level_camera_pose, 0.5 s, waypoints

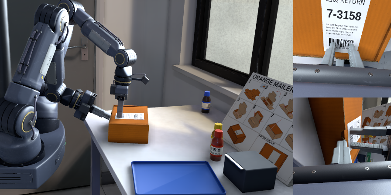R -133 455 1281, 91 42 2, 42 -91 1, 0. L -84 440 1281, -6 100 0, 2 0 -100, 28. Base. Camera 1328, 1 28 96, 100 -5 0
R467614570591542502542409501000 L479610570494600500502500400028 B500500500

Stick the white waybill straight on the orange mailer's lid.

R460609570591542502542409501023 L478600575492600501502501400041
